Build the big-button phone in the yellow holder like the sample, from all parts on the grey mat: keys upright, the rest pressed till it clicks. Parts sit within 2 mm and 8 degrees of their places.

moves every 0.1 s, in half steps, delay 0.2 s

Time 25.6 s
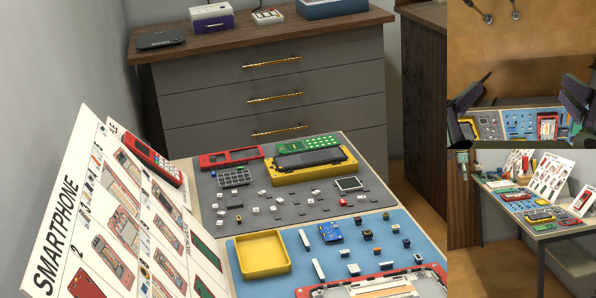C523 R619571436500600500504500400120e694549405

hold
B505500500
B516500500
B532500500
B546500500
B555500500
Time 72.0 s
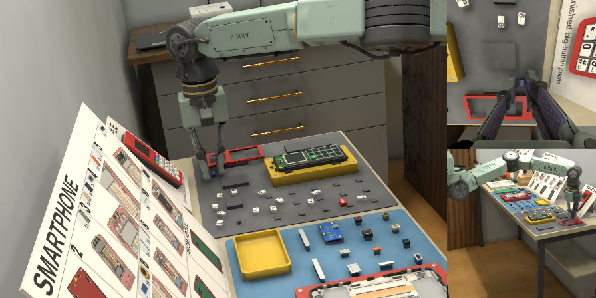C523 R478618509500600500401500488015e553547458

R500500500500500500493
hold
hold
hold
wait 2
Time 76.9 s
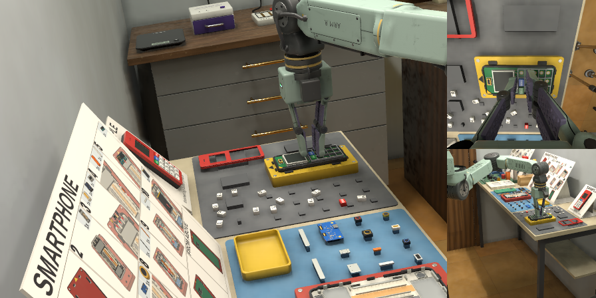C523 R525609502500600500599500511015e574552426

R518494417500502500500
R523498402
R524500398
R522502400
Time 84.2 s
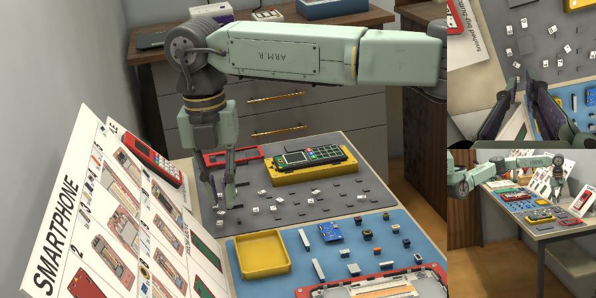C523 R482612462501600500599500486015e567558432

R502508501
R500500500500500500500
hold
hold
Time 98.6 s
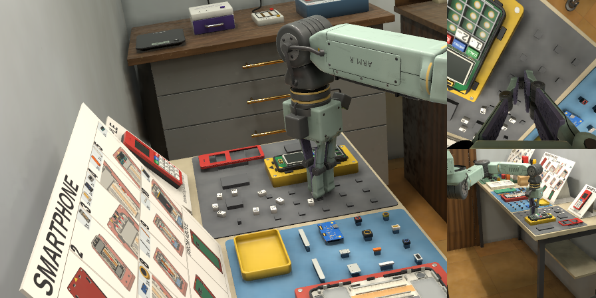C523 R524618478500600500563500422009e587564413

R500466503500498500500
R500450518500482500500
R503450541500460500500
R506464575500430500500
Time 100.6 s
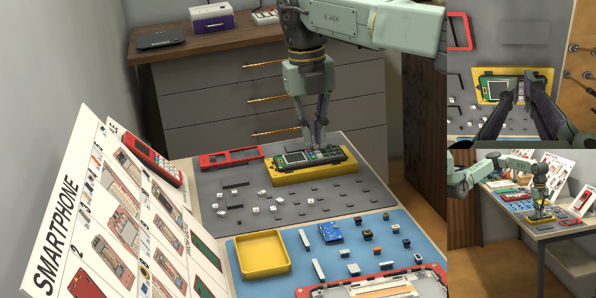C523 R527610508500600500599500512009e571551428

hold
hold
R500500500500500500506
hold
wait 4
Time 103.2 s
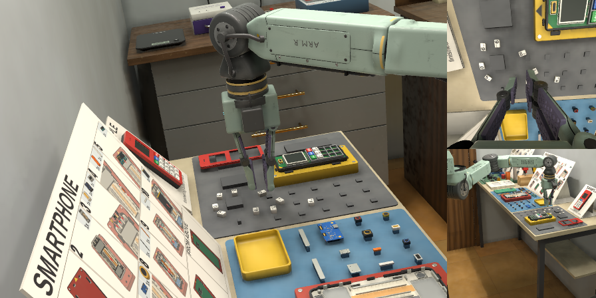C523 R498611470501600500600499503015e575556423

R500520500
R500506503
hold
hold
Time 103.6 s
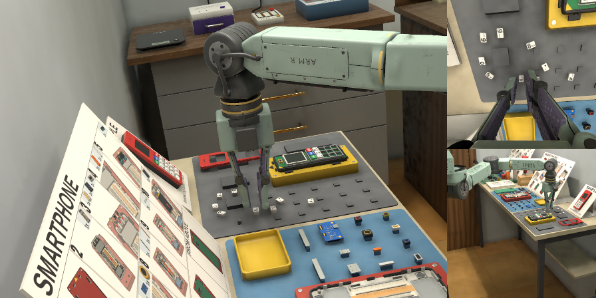C523 R497615468500600500600500503015e575558423

R499508502
R499514502
R500516500
R500514500
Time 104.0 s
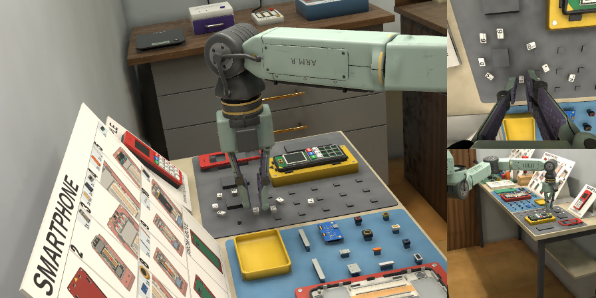C523 R497617469500600500600500503015e575558423

hold
hold
R500500500
hold
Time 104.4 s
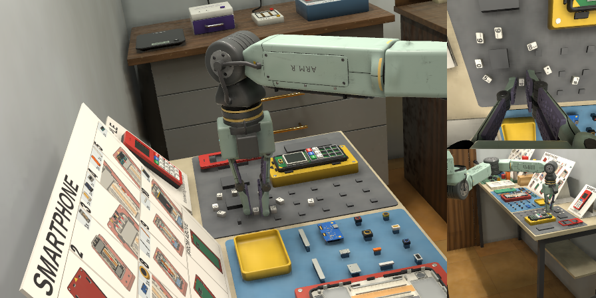C523 R497618469500600500600500503015e575559423

R500500500500500500493
hold
hold
hold
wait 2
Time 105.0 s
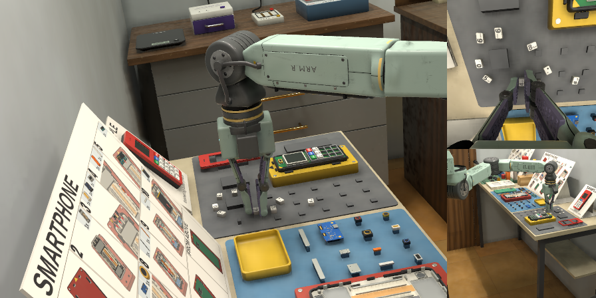C523 R497618469500600500600500503009e575559423

R500486500
R502468501
R508452506
R519448515
R539462537500498500500
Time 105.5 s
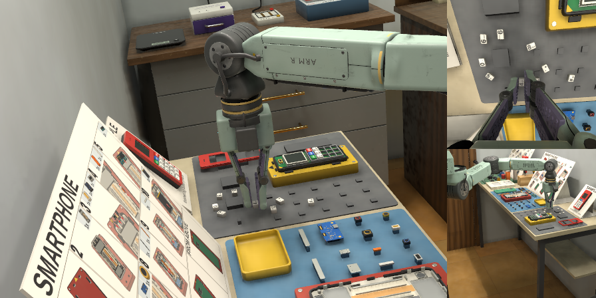C523 R497613469500600500600500503009e575556423

R563482556500496500500
R577494567501494498500e514498489
R582498574501494498500
R583502575501494498500
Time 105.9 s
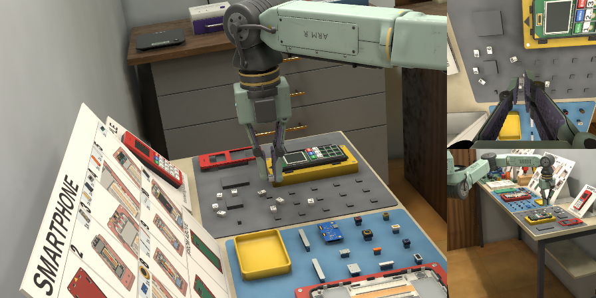C523 R511607481500600500600500506009e578553421

R582502574501494498500
R575502566501496498500
R564504557501496498500
R539508534
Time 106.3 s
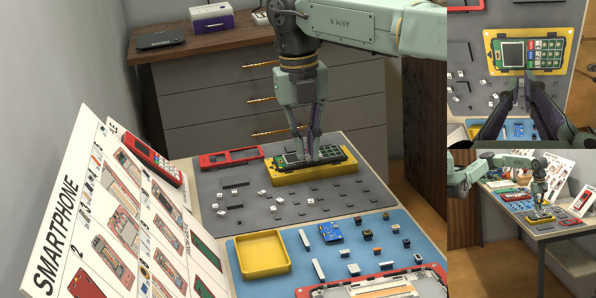C523 R526607494499600500600501509009e579551421

R517510517
R503508505
hold
hold
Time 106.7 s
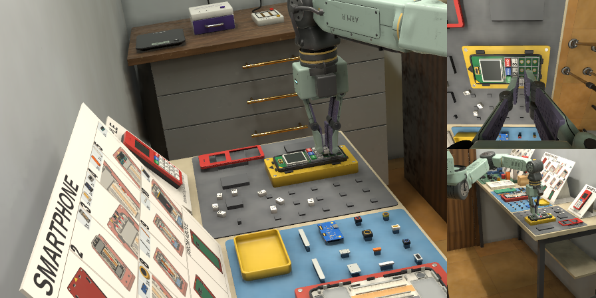C523 R531609499500600500599500511009e578551422

hold
R501504498
R501508498
R501508498500498500500
R500508500
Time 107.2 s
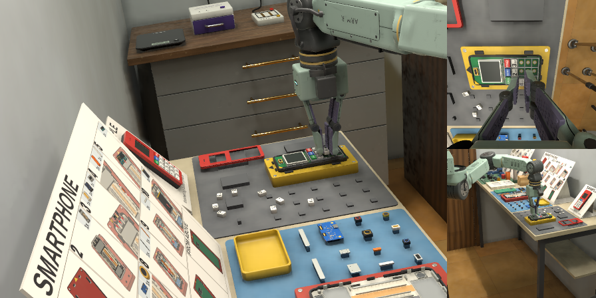C523 R531610499500600500599500510009e578552421

hold
hold
hold
R500500500500500500506
hold
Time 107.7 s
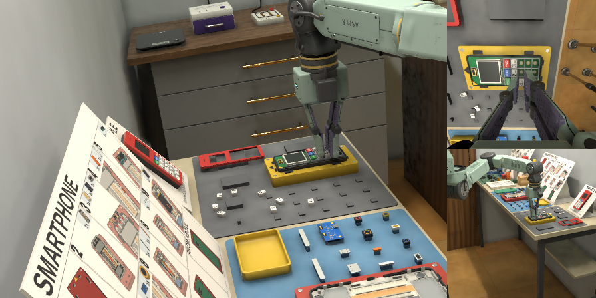C523 R531611499500600500599500511009e578552421

hold
hold
hold
hold
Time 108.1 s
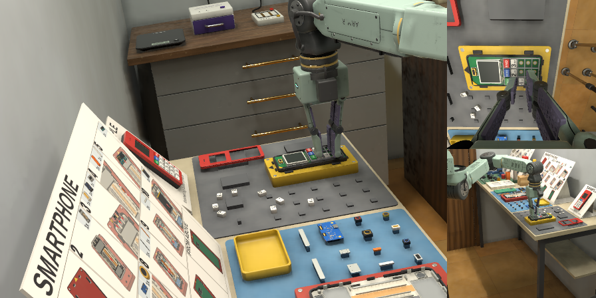C523 R531611499500600500599500511015e578552421

R498494499500500500504
R495488496500502500500
R480486486500510500500
R459490474500520500500
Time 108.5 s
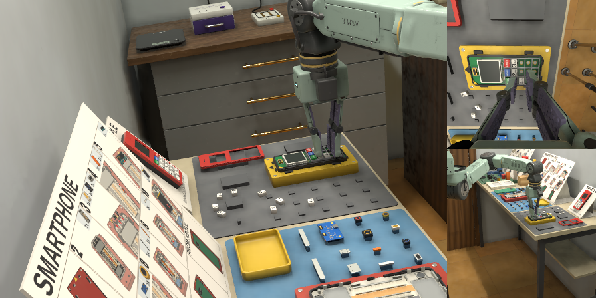C523 R531609498500600500600500510019e579551421

R433494459500530500500
R415498446500538500500
R407500443500542500500
R406502442499544502500
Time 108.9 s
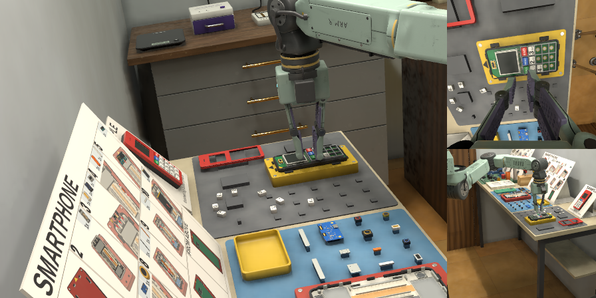C523 R516608489501600501599499487019e577554422

R406502442499544502500
R404500440499544502500
R406500442499542502500
R410502445497540503500
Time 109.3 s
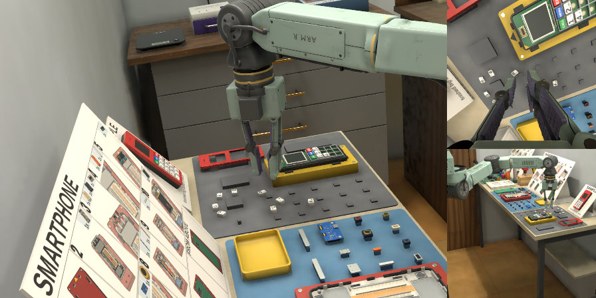C523 R496608477501600501590499456019e572556427

R426514455499534504500
R445526466500526503500
R470532483499514502500
R490530497
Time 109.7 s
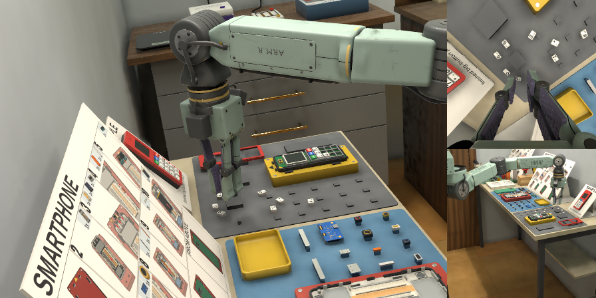C523 R482612468501600501578500438019e565559433

R499520502
hold
hold
hold
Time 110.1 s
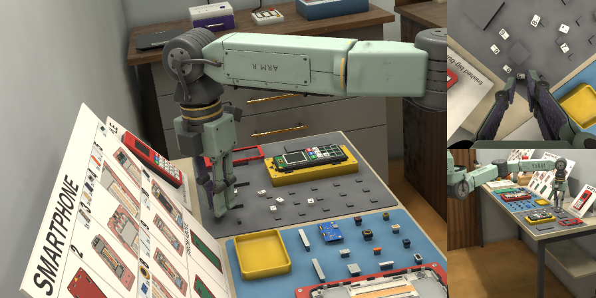C523 R481615468500600500578500437019e565561434

R500506500
R499514502
R499518502
R499514502
R500508500
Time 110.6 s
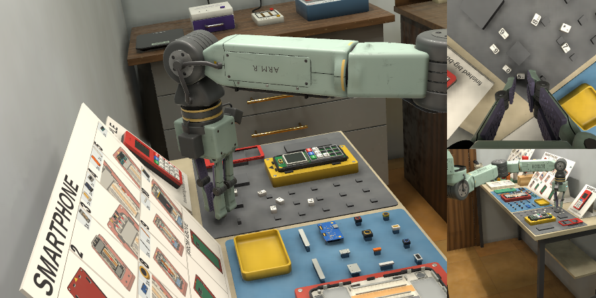C523 R481617469500600500578500437019e565562434

hold
hold
hold
R500500500500500500492
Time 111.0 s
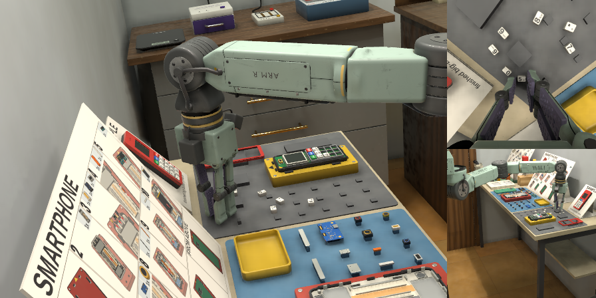C523 R481618469500600500578500437019e564562434

hold
hold
hold
hold
hold
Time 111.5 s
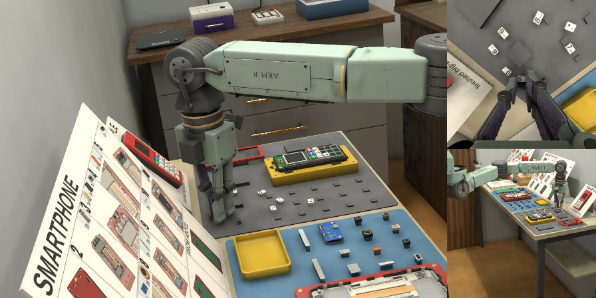C523 R481618469500600500578500437013e564562434

R500484500
R502466501500498500500
R507452503500492500500
R515450510500480500500
R538464526500448500500
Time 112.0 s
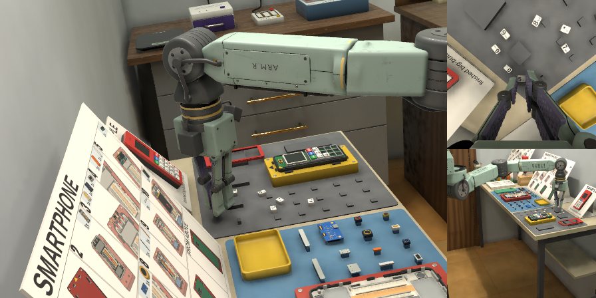C523 R482611469500600500581500441013e565559434

R560482544500420500500
R574494552500400500500e531476471
R580498554501394498500e531472474
R583502557501390498500
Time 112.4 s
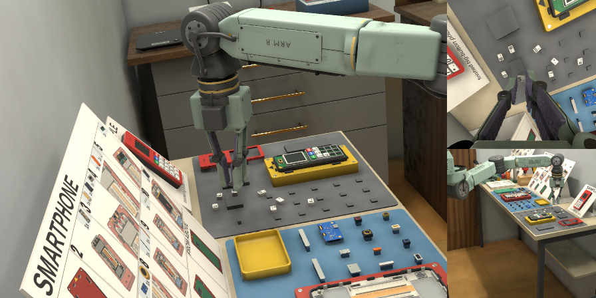C523 R495607478499600500600501495013e570554429

R584502558501388498500
R583500557503388500500
R584500558503388500500
R584500558501388498500
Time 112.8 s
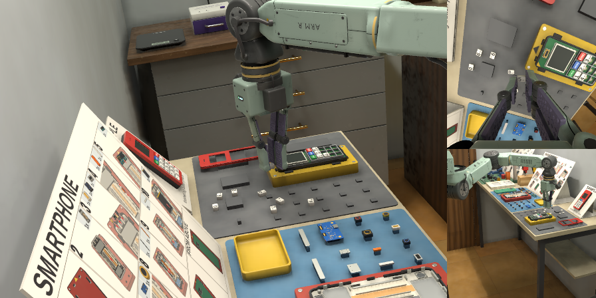C523 R510607488499600500579501561013e576548425

R583502557501388498500
R575502551501400498500e510472503
R561504542501418498500e505484504
R537506527501448498500
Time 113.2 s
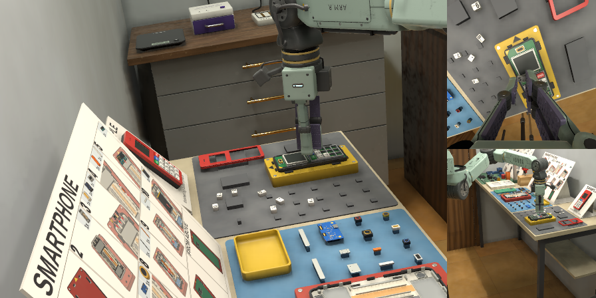C523 R527607499499600499513501599013e579540425

R516510513501476498500
hold
hold
R500500500
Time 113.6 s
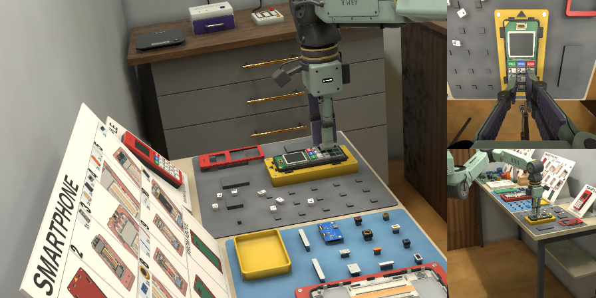C523 R532609503500600500489500599013e579539426

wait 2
R500504500
R501508498
R501508498
R500506500500498500500
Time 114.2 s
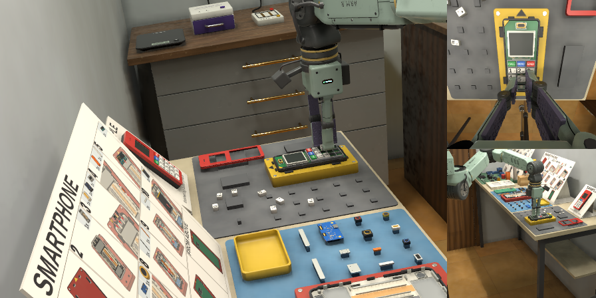C523 R532609503500600500489500599013e579539426

R500504500
hold
hold
hold
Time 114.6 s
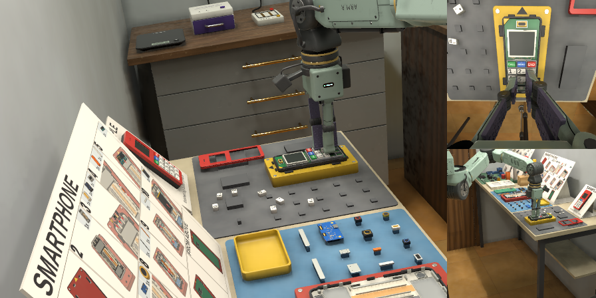C523 R532611503500600500488500599013e579540426

R500500500500500500506
hold
hold
hold
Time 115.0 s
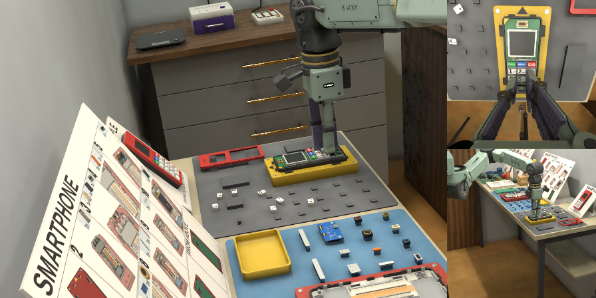C523 R533610503500600500488500599019e579540426

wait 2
R500494500
R496488499
R479486494500502500500
R457490486500504500500
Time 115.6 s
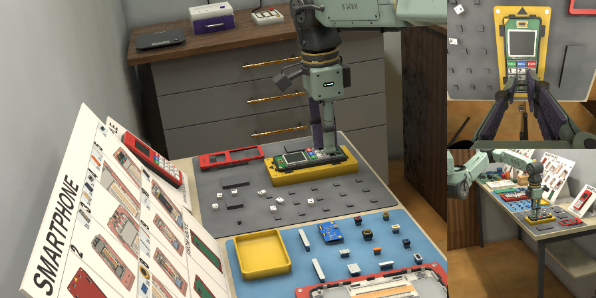C523 R532609503500600500488500599019e579539426

R429496476500506500500
R410500468500506500500
R401500466500508500500
R401500466500508500500
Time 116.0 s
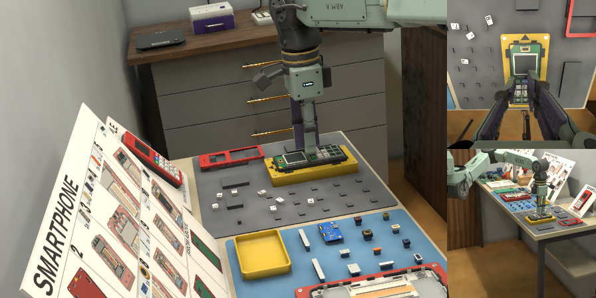C523 R519608498500600500492500600019e575541428

R398500466499508502500
R400500465500508503500
R397500465500508503500
R404504466499506502500
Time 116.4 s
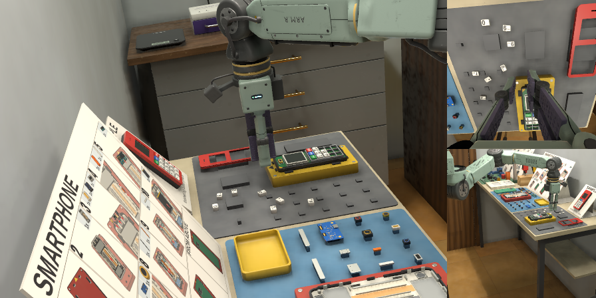C523 R495608490501600501499499600019e568546434

R422514475499506502500
R447526483
R470534489
R488530496
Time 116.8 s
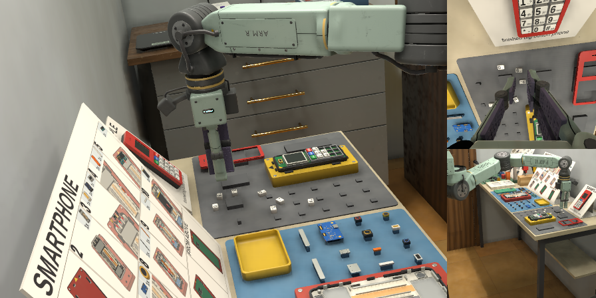C523 R481611486502600501502499600019e560551443

R499518502
hold
hold
hold
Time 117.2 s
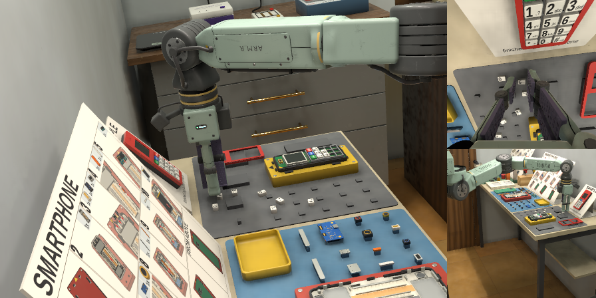C523 R480615486501600500502500600019e560553443

R500506500499502502500
R500514500
R500516500
R500514500
R499508502
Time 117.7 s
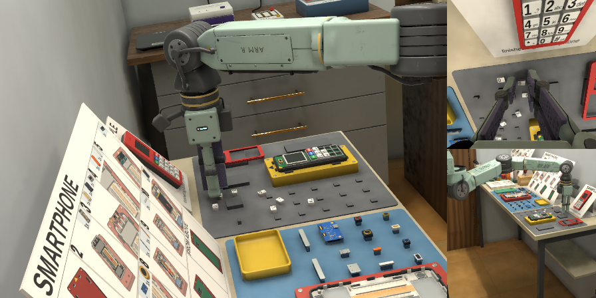C523 R480617486500600500503500600019e560554443

hold
hold
R500500500
R500500500500500500492
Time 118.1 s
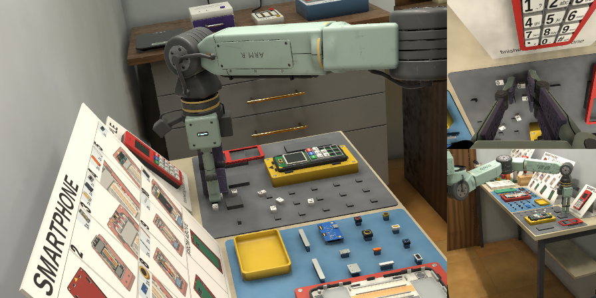C523 R480618486500600500503500600019e559554443

hold
hold
hold
hold
hold
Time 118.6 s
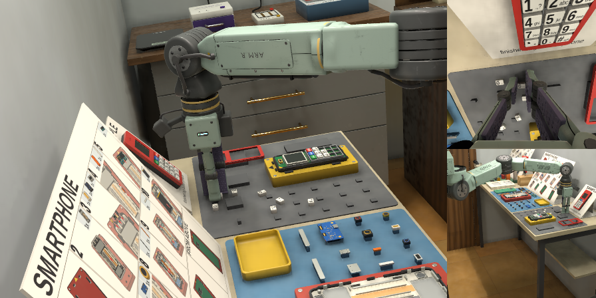C523 R480618486500600500503500600013e559554443

R500486500
R502470501
R506454502
R518448507
R545462518501496498500
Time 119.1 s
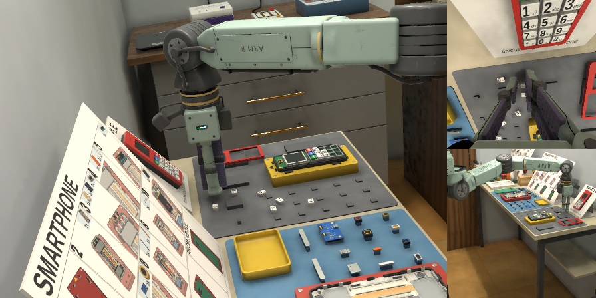C523 R481611486500600500503500600013e560551443

R570478531500494500500
R586494537500492500500
R594498543501492498500
R598500544501492498500
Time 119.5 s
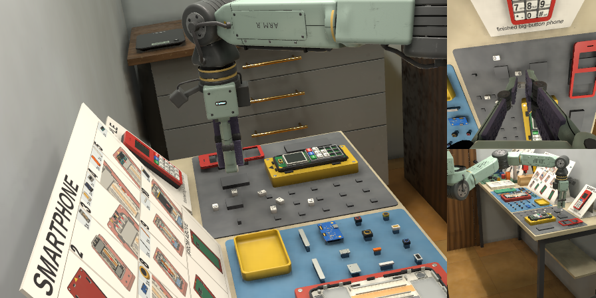C523 R493607491499600500499500600013e566546437

R598500544501492498500
R597500543501492498500
R597502543500492497500e521488484
R585502538500494497500
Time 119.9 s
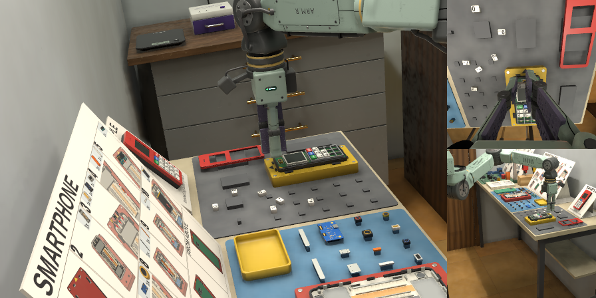C523 R516607501499600500493500600013e573541431

R569504533501496498500
R542508518501496498500
R516510508
R502508501
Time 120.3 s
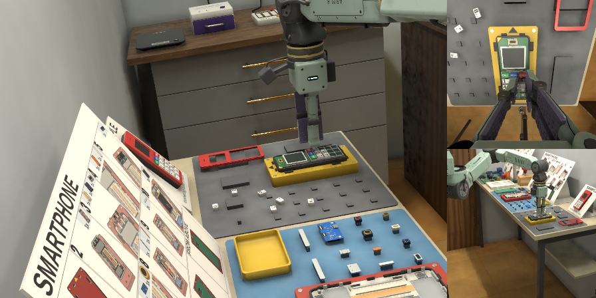C523 R529608506499600500489500599013e575539429

hold
R500500500501500498500
hold
hold
